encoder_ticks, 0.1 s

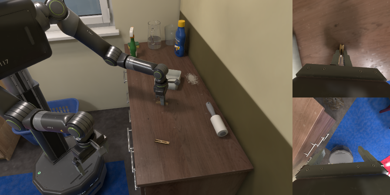R joints 43 -12 65 -5 -106 16, 591 -54 118, 0 0 -100, 0 -100 0, 110. L joints 27 30 58 27 -83 11, 556 468 16, 8 3 -100, 35 -94 0, 13. Torso joints 806. Camera 1019 -239 785, -48 58 -66, 79 61 -4
2534,1917,2784,1991,842,2228,110,2354,2393,2707,2357,1100,2175,13,806

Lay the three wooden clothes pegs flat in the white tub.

2533,1917,2786,1991,841,2227,110,2348,2410,2747,2372,1067,2185,7,806
